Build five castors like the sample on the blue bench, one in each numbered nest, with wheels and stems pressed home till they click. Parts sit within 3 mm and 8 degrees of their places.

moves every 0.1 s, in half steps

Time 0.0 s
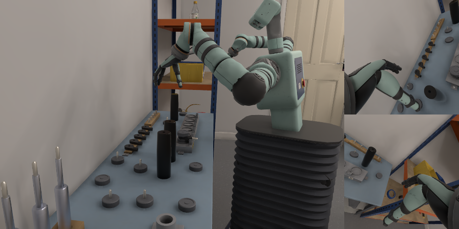C514 R580537677500600500414500551080t513490603i518589604m503590605e673496681 L501533504500600500586500449081t513510603i518411604m503411605e559527441

R502498500 L502498500
hold
R502500500e498496502 L502498500e502496500
Re498490504 Le506490497
Re498486504 Le507484495
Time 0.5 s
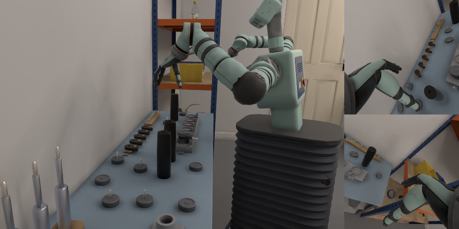C514 R580537677500600500414500551080t513490603i518589604m503590605e673495681 L501533504500600500586500449081t513510603i518411604m503411605e560526441

Re497484506 L504500500e509484495
R502500500e497480506 Le509480495
Re497478506 Le511478495
Re497480506 Le511478495
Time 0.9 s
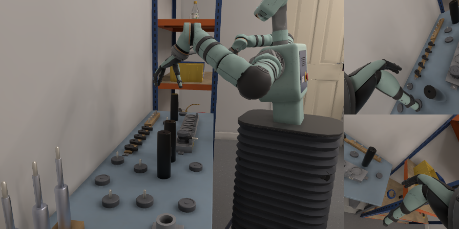C514 R580537677500600500414500550080t513490603i518589604m503590605e673490682 L501534504500600500586500449081t513510603i518411604m503411605e562522440

Re497480506 Le510478497
Re497480506 Le510478497
R504498500e497480504 Le510478497
Re497482504 Le510482497
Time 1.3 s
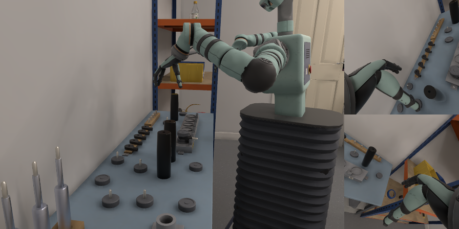C514 R580537677500600500414500551080t513490603i518589604m503590605e672486683 L501534504500600500586500449081t513510603i518411604m503411605e565517439

Re497484504 L502496500e508484499
R502496500 Le508486497
Re498492502 L502496498e504492500
R502496498 Le502496500
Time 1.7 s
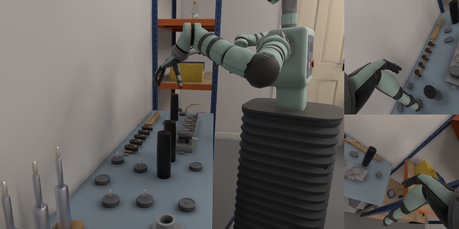C514 R580537677500600500414500551080t513490603i518589604m503590605e672483684 L501534504500600500586500449081t513510603i518411604m503411605e566514439

L502494500
R502496500
hold
hold
E499500
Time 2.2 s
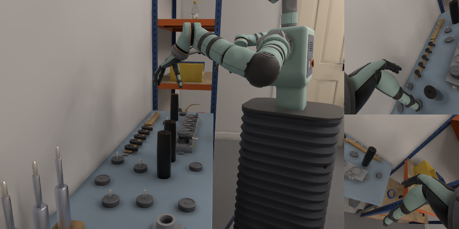C514 R580537677500600500414500551080t513490603i518589604m503590605e672483684 L501534504500600500586500449081t513510603i518411604m503411605e566513439

E484496
E456490
E429483
E416480
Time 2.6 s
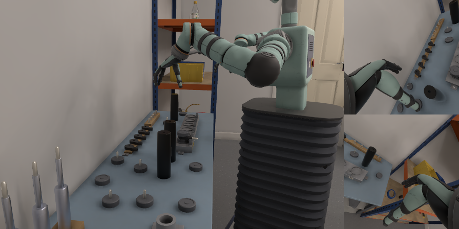C514 R580537677500600500414500551080t513490603i518589604m503590605e672483684 L501534504500600500586500449081t513510603i518411604m503411605e566513439

E425482
E452489
hold
hold
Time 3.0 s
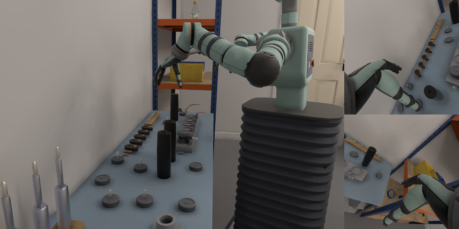C514 R580537677500600500414500551080t513490603i518589604m503590605e672483684 L501533504500600500586500449081t513510603i518411604m503411605e566513439

hold
hold
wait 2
B500501501
B500508507
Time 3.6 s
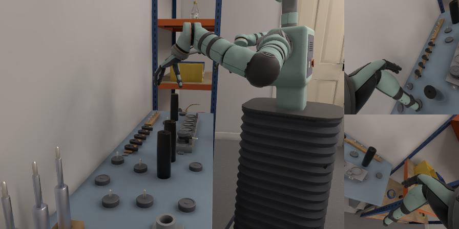C514 R580537677500600500414500550080t513490603i518589604m503590605e672483684 L501533504500600500586500449081t513510603i518411604m503411605e566513438

B499520518
B498532530
B497543540
B496552547
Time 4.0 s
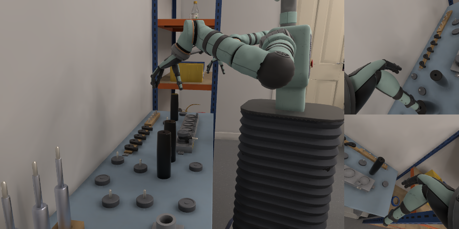C514 R564538661500600499410500543080t513490603i518589604m503590605e654483675 L501533482500600499590500457081t513510603i518411604m503411605e571514421

B495557553
B494560556
B494561556
B495558554
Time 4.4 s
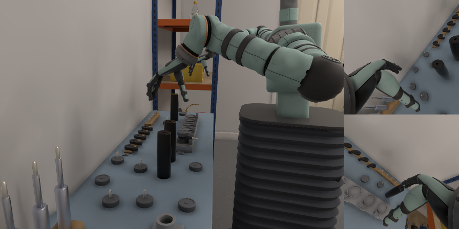C514 R536537623500600500404500527080t513490603i518589604m503590605e624482653 L504534435500600500596500473081t513510603i518411604m503411605e584513389

B496552548
B497543540
B497532530
B498520519
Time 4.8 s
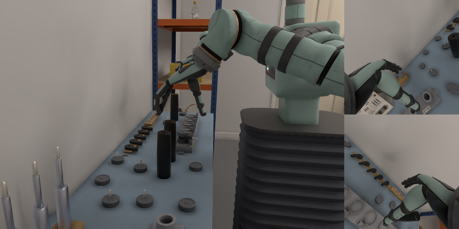C514 R520537591500600501401500515080t513490603i518589604m503590605e604482633 L512534401500600501599500485081t513510603i518411604m503411605e597513366

hold
hold
hold
hold
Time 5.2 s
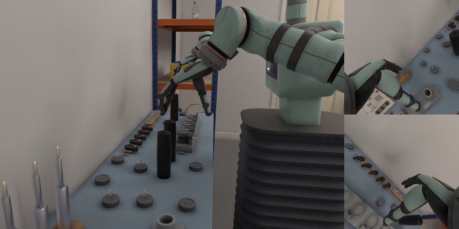C514 R519537591500600500401500514080t513490603i518589604m503590605e602482631 L514533401500600499599500486081t513510603i518411604m503411605e598513364

hold
hold
hold
hold
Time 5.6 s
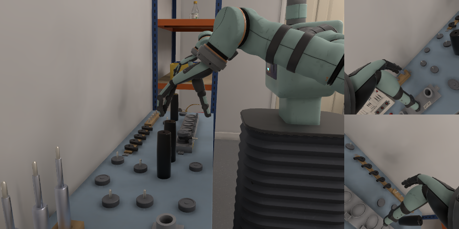C514 R519537589500600500401500513080t513490603i518589604m503590605e602483631 L514534399500600500599500486081t513510603i518411604m503411605e599513364

hold
hold
hold
hold
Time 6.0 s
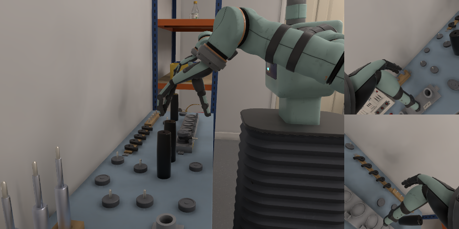C514 R519537590500600500401500514080t513490603i518589604m503590605e602483631 L513533400500600500599500486081t513510603i518411604m503411605e599513364

hold
hold
hold
hold
R502498498498502500500
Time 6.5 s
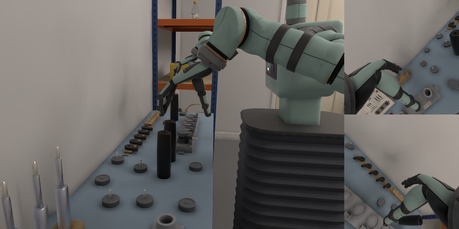C514 R519537590500600500401500514080t513490603i518589604m503590605e602483631 L514533400500600500599500486081t513510603i518411604m503411605e599513364

R499498494492506501500
R496498488484510500500
R491500481474514500500
R488502475465522499500
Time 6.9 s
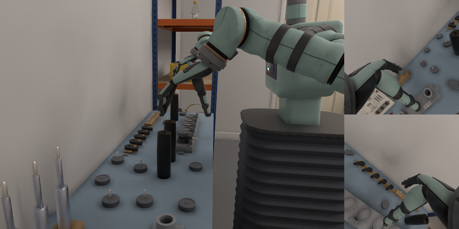C514 R518537587500599488402502521080t513490603i518589604m503590605e601484631 L514533400500600500599500486081t513510603i518411604m503411605e599513364

R484500470455528498500
R479498465447534495500
R476494461438540493500
R472490462432544491500e484522498
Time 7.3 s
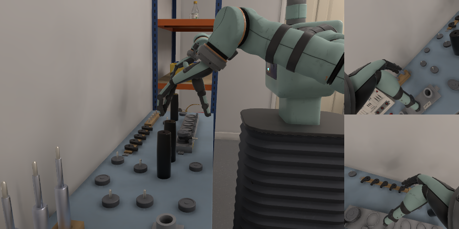C514 R513537578496587450411519541080t513490603i518589604m503590605e598489632 L513533400500600500599500486081t513510603i518411604m503411605e599513364

R466484462424550489500e486524500
R460478463415558482500e482532499
R455474470406562475500e486538500
R449472481399566470500e486544498
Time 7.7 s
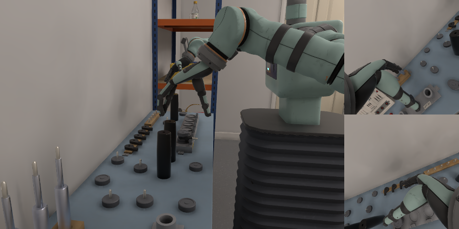C514 R503532568475542413438562548080t513490603i518589604m503590605e594496632 L514533400500600500599500486081t513510603i518411604m503411605e599513364

R445470494394568465500e488546498
R443470508387570459500e485546494
R441476525378572453500e489548493
R441484541371570448500
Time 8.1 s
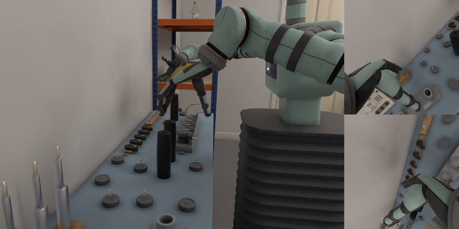C514 R488524570432483428481598495080t513490603i518589604m503590605e591506630 L513533400500600500599500486081t513510603i518411604m503411605e599513364

R443496557365568444500
R447506570359566443500
R451508580347564449500
R452494588335566461500
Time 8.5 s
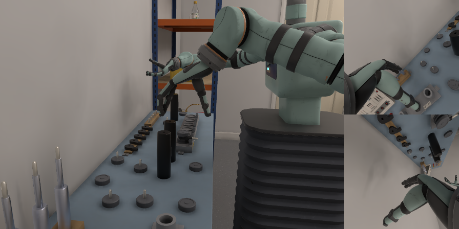C514 R474524587402480500491545411080t513490603i518589604m503590605e589519627 L514533400500600500599500486081t513510603i518411604m503411605e599513364

R457472593338566481500
R469462593354568497500
R483476591370568498500
R496504587382566493500
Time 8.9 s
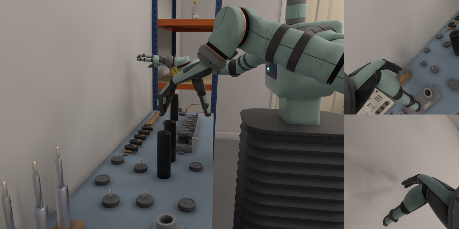C514 R467521610416523549447446435080t513490603i518589604m503590605e587528623 L514533400500600500599500486081t513510603i518411604m503411605e599513364

R510530583393564489500e480532477
R521546576405564485500e481524480
R530552566415562484500e479516483
R538552553427560484500e480510485
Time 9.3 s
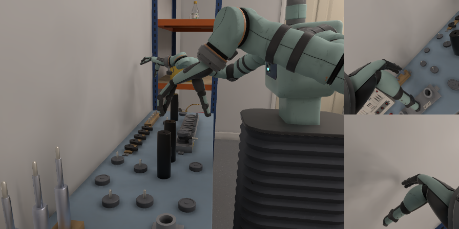C514 R471533627446570546427433517080t513490603i518589604m503590605e583533619 L514533400500600500599500486081t513510603i518411604m503411605e599513364

R544550538437558481500e480506485
R546548526445554480500e478504487
R546542514453548480500e480504489
R545534506461542479500e482504488
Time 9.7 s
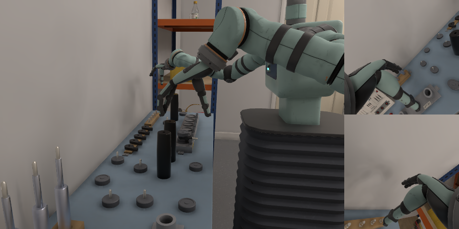C514 R482546633473593525438463569080t513490603i518589604m503590605e580535616 L514533400500600500599500486081t513510603i518411604m503411605e599513364

R542526500467536478500e482502488
R540520496473530480500e482502488
R536514495479524483500e486502490
R529508494484520486500e487500494
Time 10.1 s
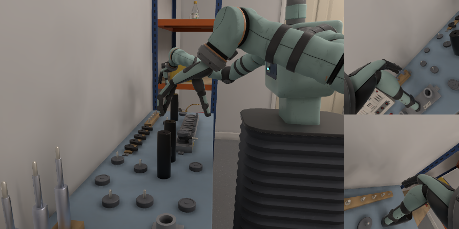C514 R491553632491599508453489588080t513490603i518589604m503590605e577536614 L514533400500600500599500486081t513510603i518411604m503411605e599513364

R523504495488516488500e487498494
R518502497492510489500e489498493
R514500498495506493500e493498495
R510498499495504495500e493500497
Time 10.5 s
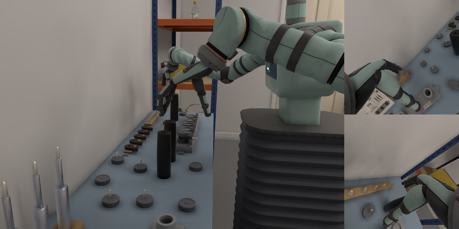C514 R495554631499600501461499592080t513490603i518589604m503590605e576536613 L513533400500600500599500486081t513510603i518411604m503411605e599513364

R504498499498502498500e496500499
R502498500
hold
hold
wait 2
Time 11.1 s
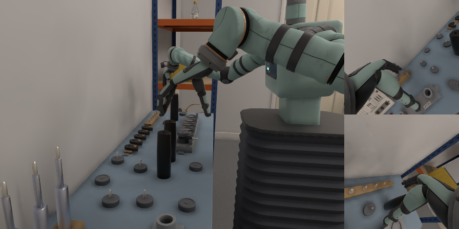C514 R496554631500600500461500592080t513490603i518589604m503590605e575536613 L514533400500600500599500486081t513510603i518411604m503411605e599513364

R504494499
hold
hold
R502496502 L491498507500506500500t500499500i500501500m500501500
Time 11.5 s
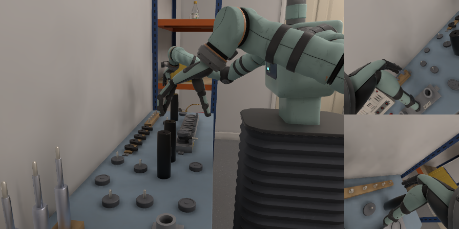C514 R496554631500600500461500592080t513490603i518589604m503590605e575536613 L513534400500600500599500486081t513510603i518411604m503411605e599513364

L476498516500514500500t500496501i500502501
L449496527500528500500t500484504i500510503m500506501
L427496541500542500500t500499500i500501500m500502500e416476506
L416496548500548502500e403482514
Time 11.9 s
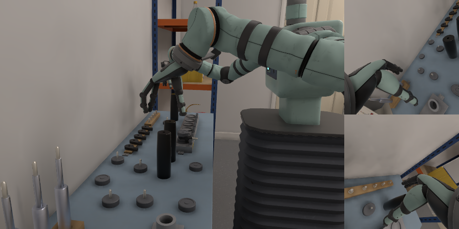C514 R496554631500600500461500592080t513490603i518589604m503590605e575536613 L500534407501600499592499462076t513504605i518417606m503414606e586509364

L410498549503550504500e394500525
L410504547503550504500e392526538
L414514549500548502500e390544552
L430536544500536502500
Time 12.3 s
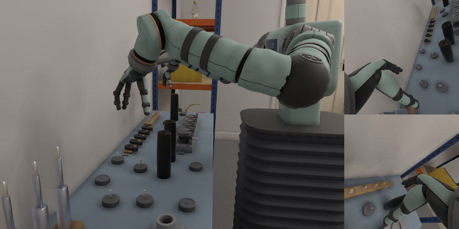C514 R496554631500600500461500592080t513490603i518589604m503590605e575536613 L480537417501600500573499432080t513507604i518417606m503413605e563512372

L448560536501522504500t500501500
L463584525501512504500
L472602518
L474612516
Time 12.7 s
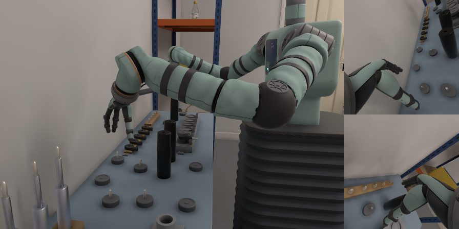C514 R496554631500600500461500592080t513490603i518589604m503590605e575536613 L472557422500600500567500426081t513508604i518417606m503413605e554525381

L474618518
L474616518
L476610516
L478604515
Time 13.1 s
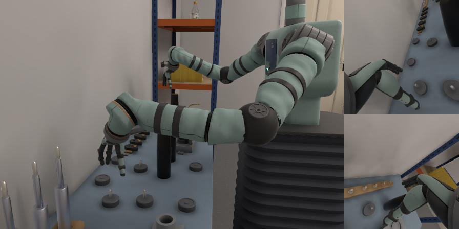C514 R496554631500600500461500592080t513490603i518589604m503590605e575536613 L465582425500600501567500426081t513508604i518417606m503413605e551537391

L480594515
L488568512
L493538507
L499516504
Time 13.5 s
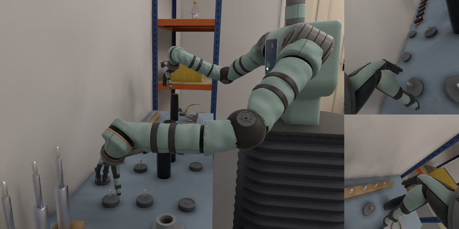C514 R496554631500600500461500592080t513490603i518589604m503590605e575536613 L462595427500600500567500426081t513508604i518417606m503413605e548543399

hold
hold
L502498500
hold
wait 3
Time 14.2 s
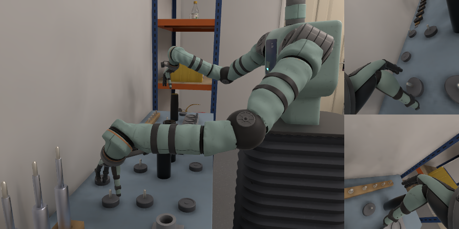C514 R496554631500600500461500592080t513490603i518589604m503590605e575536613 L462596427500600500567500426081t513508604i518417606m503413605e548543400

L504494499
hold
L504494499
hold
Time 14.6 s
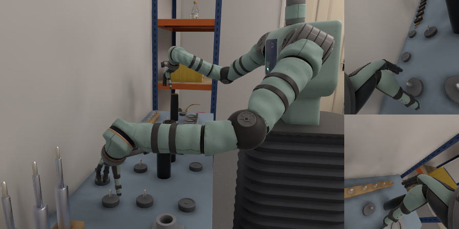C514 R496554631500600500461500592080t513490603i518589604m503590605e575536613 L463596427500600500567500426081t513508604i518417606m503413605e548543399

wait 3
L502498500
hold
hold
L502510500t500496500i500498499m500503500
L504524501t500490500i500504499m500508500
L504536501t500487500i500507499m500512500
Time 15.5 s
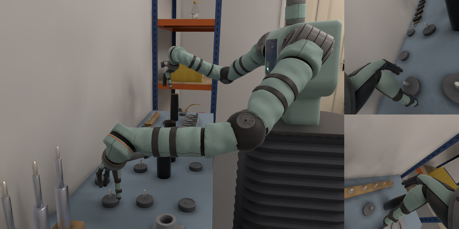C514 R496554631500600500461500592080t513490603i518589604m503590605e575536613 L463600427500600500567500426069t513501604i518420606m503418605e548544401

L504540501t500488500i500507499m500512500
L502530502t500488500i500509499m500512500
L502516500t500494500i500511500m500510500
Lt500495500i500505500m500505500
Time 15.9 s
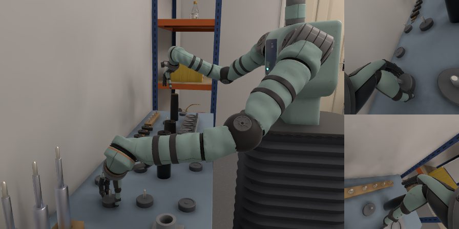C514 R496554631500600500461500592080t513490603i518589604m503590605e575536613 L463606428500600500567500426046t513490604i517432605m503432605e548546404

Lt500501500i500505500m500500499
Lt501485498i500508499m500504499
Lt502470493i500517497m500510498
L502490502t503459486i499524494m500514497
L505478505t503464488i499523494
